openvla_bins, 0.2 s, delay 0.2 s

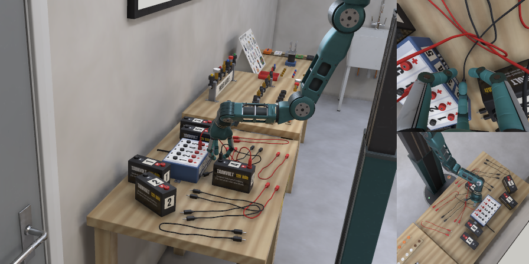R 80 94 1865, -6 87 48, 23 48 -85, 27, tips 0 -22 152, 19 11 153, -19 11 153. Base. Camera 888, 6 -92 -39

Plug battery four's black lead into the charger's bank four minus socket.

127 130 128 127 128 128 47 128 128 128 128 128 128 128 128 128 128 128 128
